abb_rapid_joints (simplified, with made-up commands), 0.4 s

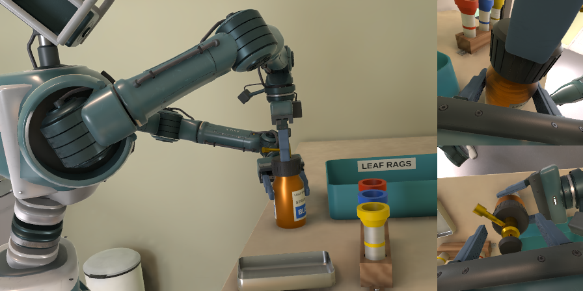R joints 112 7 -114 74 -62 78 84, 507 -6 998, -1 0 -100, 43 91 0, 84. L joints 67 26 -83 64 -34 64 -93, 507 -8 900, -24 -91 -35, -97 25 1, 72. Torso joints 376. Base. Camera 15 -1061 1280, 30 93 -21, 94 -32 -11
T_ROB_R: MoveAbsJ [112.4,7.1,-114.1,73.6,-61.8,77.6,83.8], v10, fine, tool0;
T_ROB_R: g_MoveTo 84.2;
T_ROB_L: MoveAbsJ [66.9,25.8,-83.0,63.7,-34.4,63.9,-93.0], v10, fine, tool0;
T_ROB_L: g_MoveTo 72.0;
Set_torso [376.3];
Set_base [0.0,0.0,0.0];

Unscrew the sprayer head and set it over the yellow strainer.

T_ROB_R: MoveAbsJ [110.7,7.0,-115.0,74.3,-63.1,75.6,84.1], v50, fine, tool0;
T_ROB_L: g_MoveTo 62.4;
Set_base [0.0,0.1,0.0];
